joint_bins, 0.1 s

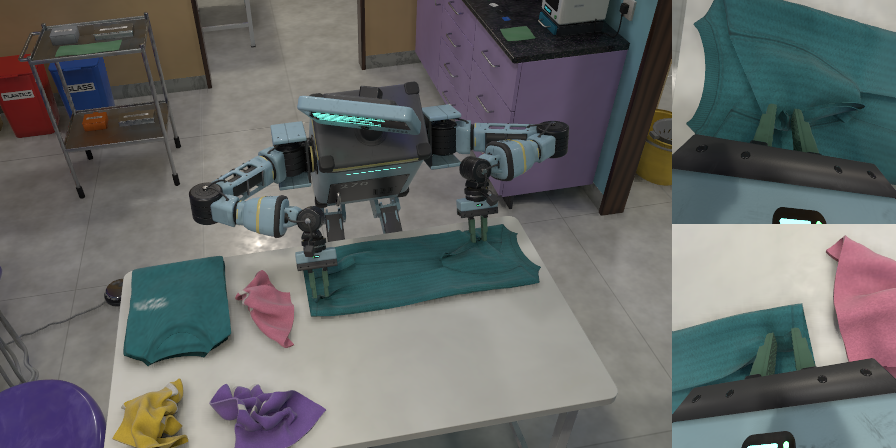R joints 134 55 -95 127 61 -79 76, 548 -227 842, 57 0 -82, -1 -100 0, 22. L joints 142 70 -95 143 78 -85 74, 432 267 854, 42 0 -91, -1 -100 0, 22. Torso joints 254. Base. Camera 1802 -327 2172, -75 9 -65, 16 99 -5

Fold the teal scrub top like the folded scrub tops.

128 129 128 128 128 128 127 77 128 128 128 128 128 128 129 79 128 128 128 128
